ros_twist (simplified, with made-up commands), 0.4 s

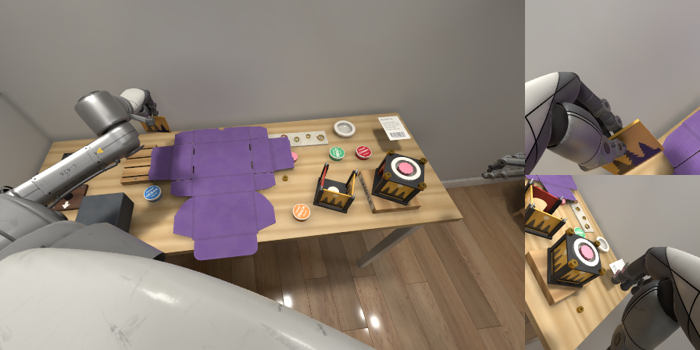R 584 -374 1046, 25 -7 -97, 56 82 9, 104, tips 9 -10 133, 25 112 135, 7 113 135, -11 113 131. L 497 570 986, 23 17 -96, -88 -39 -28, 0, tips 17 -43 134, 26 -58 136, 6 -58 135, -11 -47 60. Base. Head 24 56. Camera 118 29 1512, 51 23 -83, 40 -92 0

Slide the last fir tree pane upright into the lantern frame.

right_twist: {linear: {x: 0.000, y: 0.000, z: 0.000}, angular: {x: 0.00, y: 0.00, z: 0.00}}
right_gripper: {position: 0.104}
right_thumb: {thumb_x: 0.000, thumb_y: 0.000, thumb_z: 0.000}
right_index: {index_x: 0.000, index_y: 0.000, index_z: 0.000}
right_middle: {middle_x: 0.000, middle_y: 0.000, middle_z: 0.000}
right_ring: {ring_x: 0.000, ring_y: 0.000, ring_z: 0.000}
left_twist: {linear: {x: 0.048, y: -0.229, z: 0.057}, angular: {x: 0.00, y: -0.09, z: -0.12}}
left_gripper: {position: 0.000}
left_thumb: {thumb_x: 0.000, thumb_y: 0.000, thumb_z: 0.000}
left_index: {index_x: 0.000, index_y: 0.000, index_z: 0.000}
left_middle: {middle_x: 0.000, middle_y: 0.000, middle_z: 0.000}
left_ring: {ring_x: 0.000, ring_y: 0.000, ring_z: 0.000}
cmd_vel: {linear: {x: 0.000, y: 0.000}, angular: {z: 0.000}}
head: {pan: 0.00, tilt: 0.00}
